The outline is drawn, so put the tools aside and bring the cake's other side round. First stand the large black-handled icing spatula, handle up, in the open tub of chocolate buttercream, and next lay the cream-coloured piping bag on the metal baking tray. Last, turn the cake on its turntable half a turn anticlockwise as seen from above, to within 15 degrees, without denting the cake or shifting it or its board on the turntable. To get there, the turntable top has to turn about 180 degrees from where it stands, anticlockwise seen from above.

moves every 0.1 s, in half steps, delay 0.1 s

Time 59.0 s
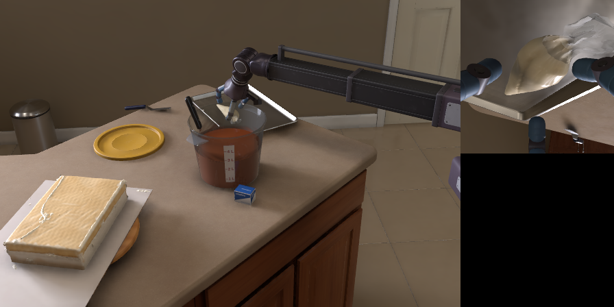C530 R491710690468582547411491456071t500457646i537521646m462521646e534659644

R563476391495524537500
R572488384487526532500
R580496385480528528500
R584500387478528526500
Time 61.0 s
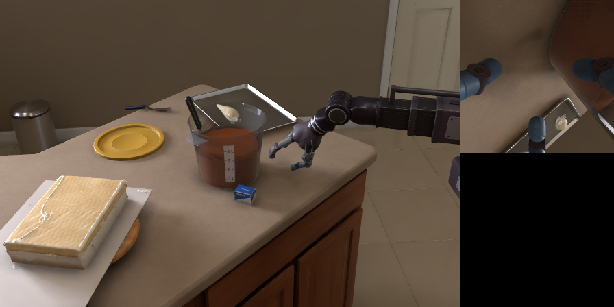C530 R529706589443576531441436549071t500457646i537521646m462521646e588659562

R425492388464518522500
R415492396464520520500
R401492406464522520500
R391490418462524518500
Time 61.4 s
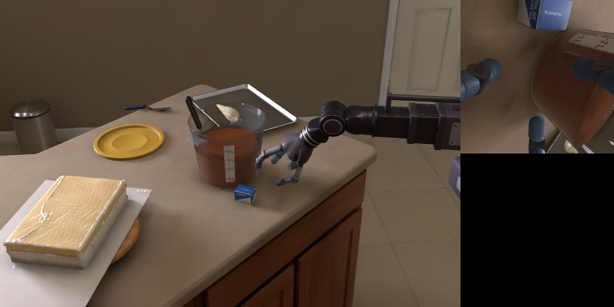C530 R517705570437574522455441567071t500457646i537521646m462521646e579659551

R381490433462524518500
R374490445463526517500
R369492456464526515500
R366492464463526514500
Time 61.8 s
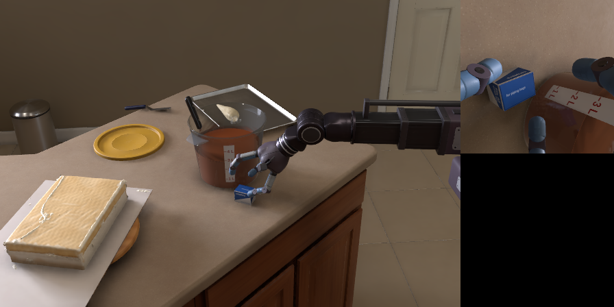C530 R497703559432571516471454584071t500457646i537521646m462521646e561659546

R365492470464526512500
R363492477464526512500
R364492479465528511500
R364492479465528511500
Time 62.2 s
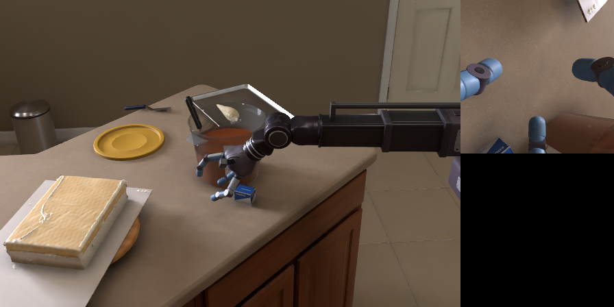C530 R474702553429570512488471595071t500457646i537521646m462521646e540659544

R364492479465528511500
R368490477465526511500
R385492479469522508500
R412494482474518507500
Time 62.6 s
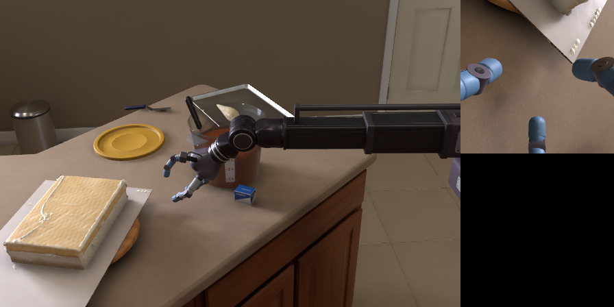C530 R451701549427568510505491599071t500457646i537521646m462521646e519659542

R448496488
hold
hold
hold
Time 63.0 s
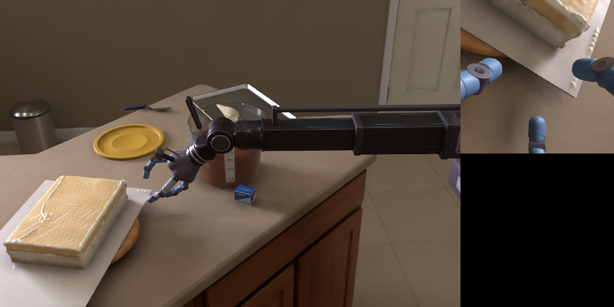C530 R442700547426567508511500599071t500457646i537521646m462521646e513659541

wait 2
Rt500504501i499500501m501499501
Rt500519504i493498505m507496505
Rt500541501i487496508m511493508
Rt500559492i480493508m518489508
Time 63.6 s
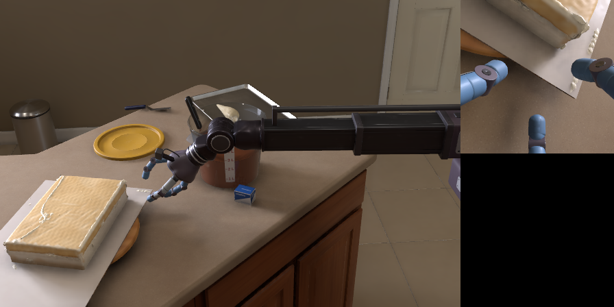C530 R442700547426567508511500599054t500474650i534521651m466519651e513659541

Rt500560480i482493505m516490505
Rt500540481
Rt500517489i494497500m505497500
Rt500507494i494497499m506497499
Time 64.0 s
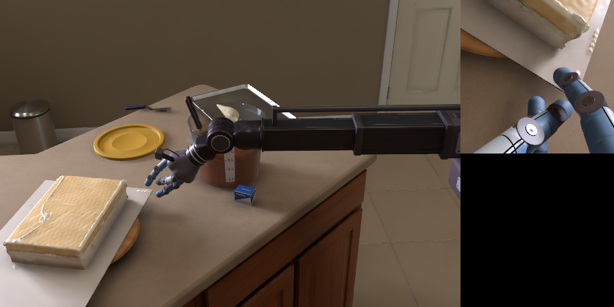C530 R442700547426567508511500599034t500531632i517515656m481510656e513659541

hold
R500504500t500502498
R500516500e500518500
R500534500e498534499
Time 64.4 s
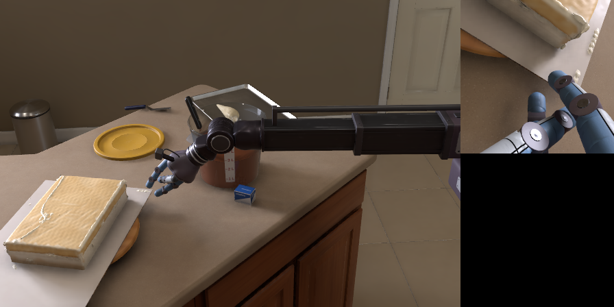C530 R442701547426567508511500599030t500534630i513513655m485508655e513660541

R500548500e500548500
R500550500e500552500
R500538500e500540500
hold
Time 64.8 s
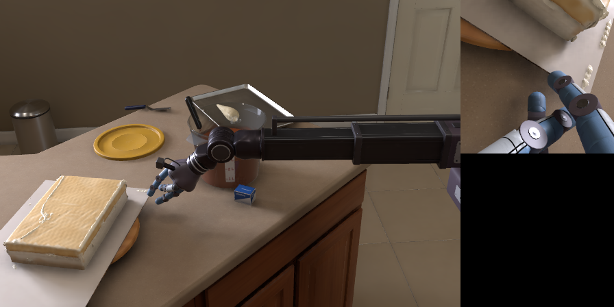C530 R442709547426567508511500599030t500534630i513513655m485508655e513667541

hold
hold
hold
R489500502
R478500505
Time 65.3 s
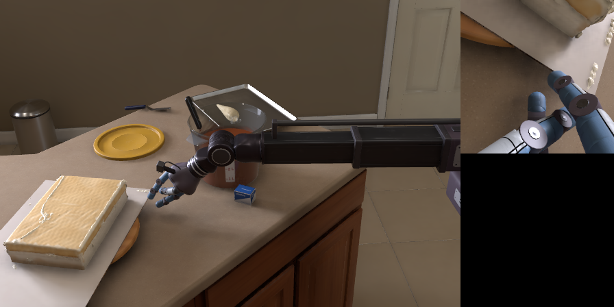C530 R442709547426567508511500599030t500534630i513513655m485508655e512668541

R466500509
R462500511
R464500520
R467500526
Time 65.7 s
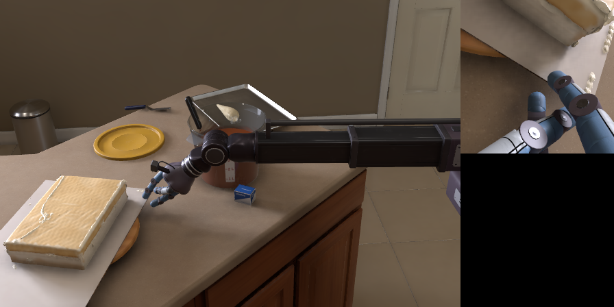C530 R437709549426567508511500599030t500534630i513513655m485508655e507668543

R469500537
R468500543500502500500
R460500551500506500500
R454500554500510500500
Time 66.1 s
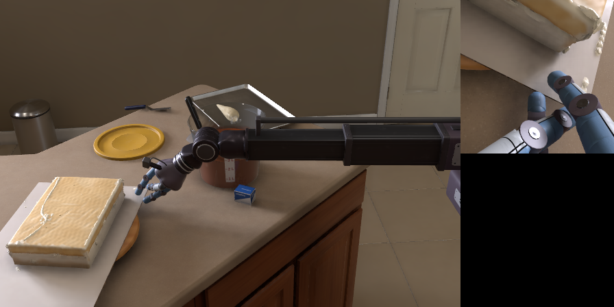C530 R431710555426567508511500599030t500533630i513513655m485508655e501668548

R446500558500516500500
R439500558500522500500
R436500552500524500500
R439498544500524500500
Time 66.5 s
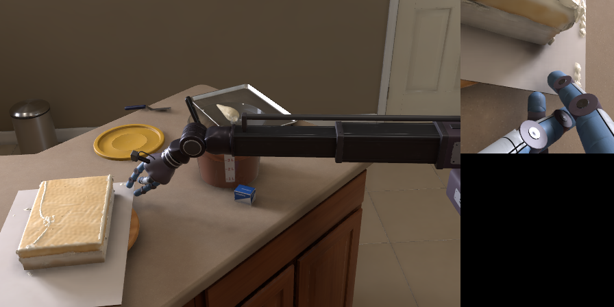C530 R422710564428567515521500598030t500534630i513513655m485508655e490668553

R444498535500520500500
R450498530500516500500
R454498523500512500500
R458498521500510500500
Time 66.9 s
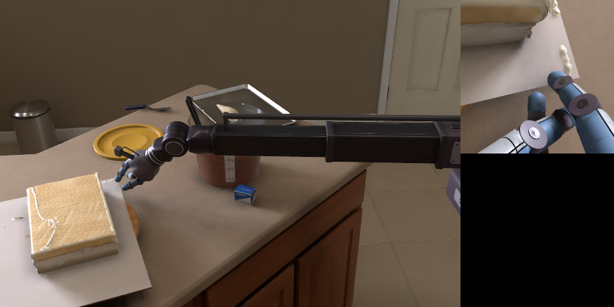C530 R413710570430567523532500595030t500534630i513513655m485508655e480668554

R463498517
R467500515500504500500
R475500510
R481500507
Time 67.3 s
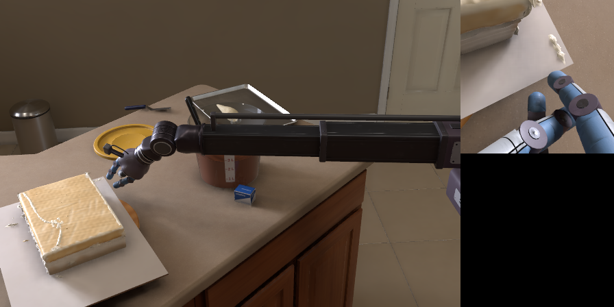C530 R406710573431567526535500594030t500533630i513513655m485508655e474668555

R488498504
hold
hold
hold
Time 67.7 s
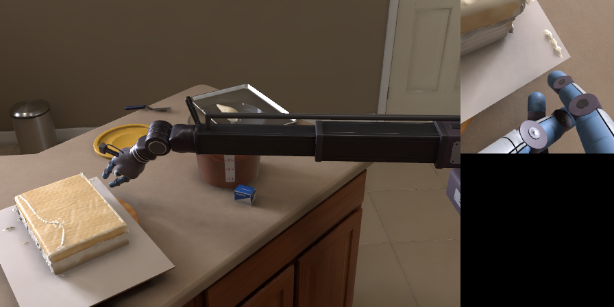C530 R404710574431567526535500594030t500533630i513513655m485508655e472668556

hold
hold
R526500500500496500500
R553500496502490501500
R583498470502480501500
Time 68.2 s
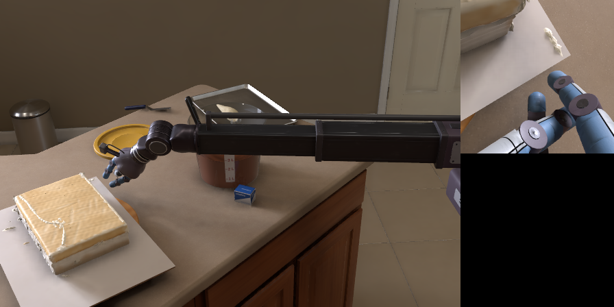C530 R407710574430567525534500594030t500533630i513513655m485508655e475668556

R598498439502470501500
R605498413500464500500
R604500400500460500500
R600500395498460499500
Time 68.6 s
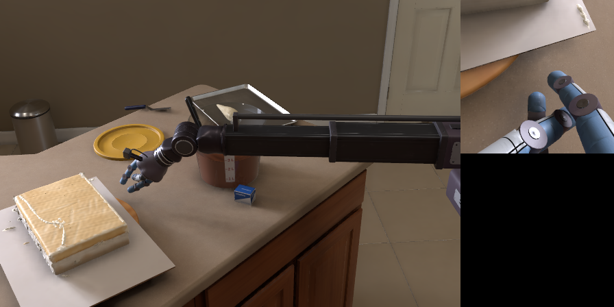C530 R424710562426566512516500599030t500533630i513513655m485508655e494669552

R593500391498460499500
R590500389500460500500
R589498386500460500500
R586500384500458500500
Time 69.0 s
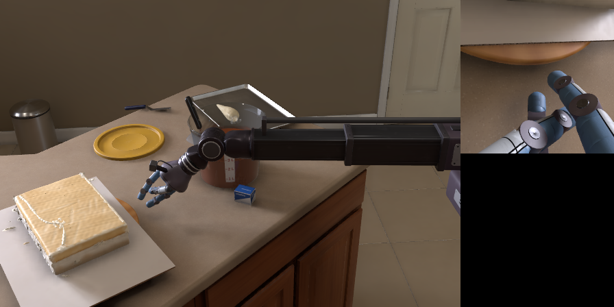C530 R440709543425566495493500600030t500533630i513513655m485508655e511669545

R583500382499458497500
R578500381499458497500
R576500380500460500500
R574500377500460500500
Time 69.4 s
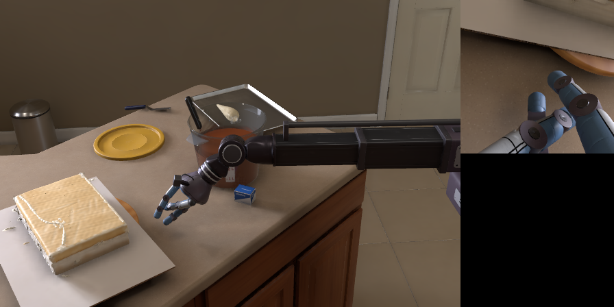C530 R453709523429567478469500595030t500533630i513513655m485508655e522668536

R571500374500462500500
R564500370498462499500
R553498368498462499500
R537500364498460499500
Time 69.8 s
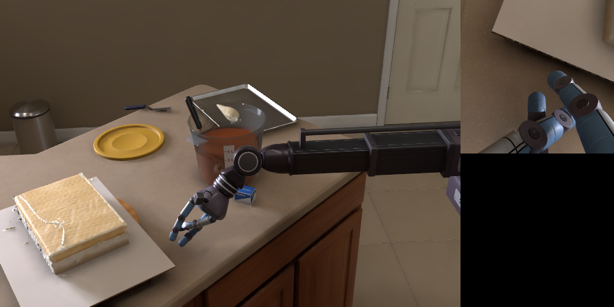C530 R465710501436567463449500586030t500533630i513513655m485508655e529668525

R512500365500458500500
R479500373500458500500
R450500389500462500500
R429500419500472500500
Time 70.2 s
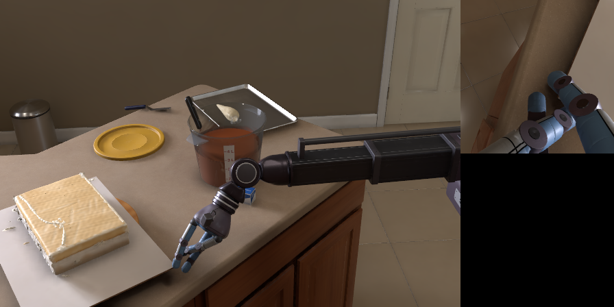C530 R464710479446567449431499572030t500533630i513513655m485508655e522668513

R425500450
R441498488498502499500
R462498518498516499500
R489498536500524500500
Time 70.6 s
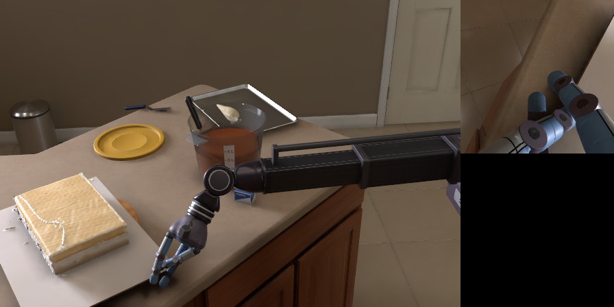C530 R454710474448567447428500570030t500533630i513513655m485508655e510668510

R511498538499524502500
R524498537500524500500
R528498537500524500500
R529500540500526500500
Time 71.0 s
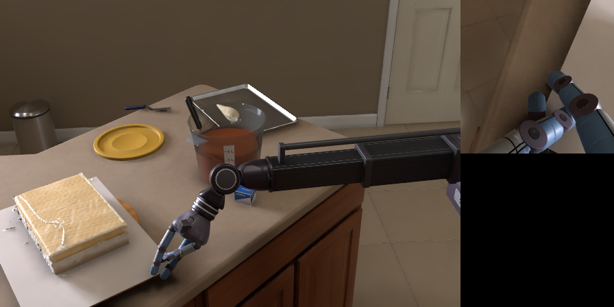C530 R456710480441567454439500579030t500533630i513513655m485508655e517668512

R530500545500530500500
R534500558500536500500
R537500569500540500500
R538500579502544501500
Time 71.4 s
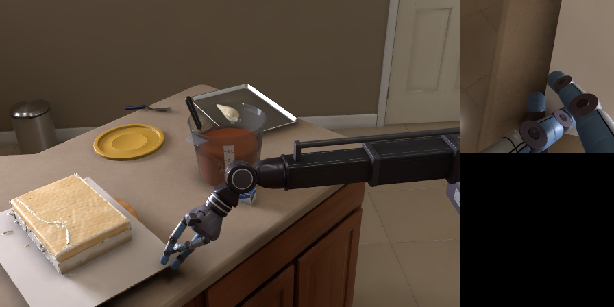C530 R461710490434567466455500589030t500533630i513513655m485508655e527668513

R535500586502544501500
R532500591502542501500
R527500595500538500500
R520500598500534500500
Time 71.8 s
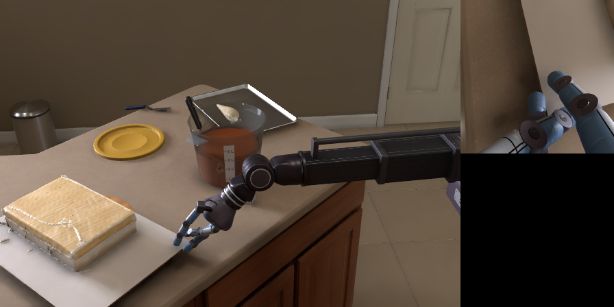C530 R466710505428567484478500597030t500533630i513513655m485508655e536668518

R516500598500530500500
R510500599500526500500
R506500601500524500500
R499500602500522500500
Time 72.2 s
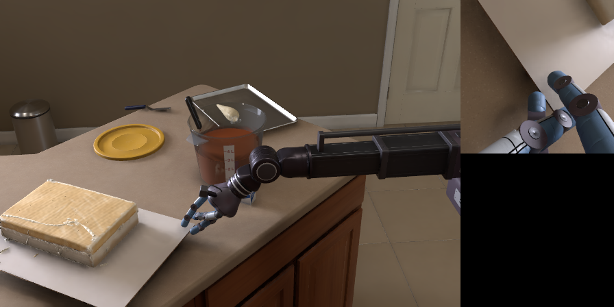C530 R468710522426567495494500600030t500533630i513513655m485508655e539668526

R493500600502522501500
R487500598502524501500
R482500598502526501500
R476500596500528500500
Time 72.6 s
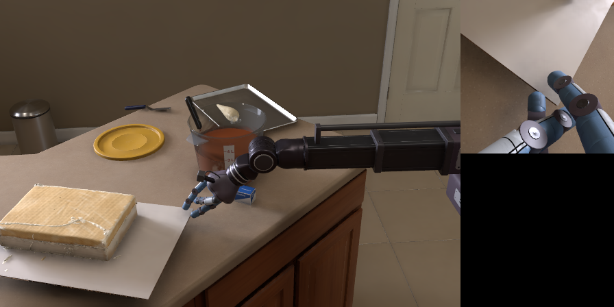C530 R466710539426567505507500600030t500533630i513513655m485508655e537668535

R470500595500532500500
R465500592500534500500
R462498585500536500500
R460498577502534501500
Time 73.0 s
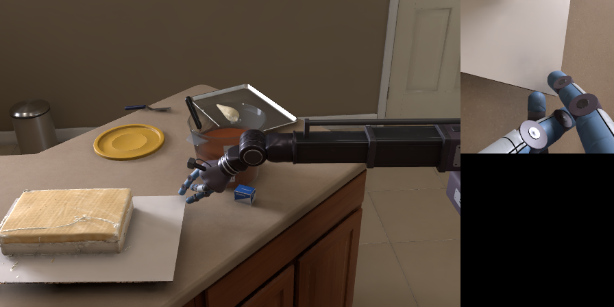C530 R461710555428567519525500597030t500533630i513513655m485508655e530668542

R461498568502532501500
R466500557500530500500
R469500549500526500500
R472500539500522500500
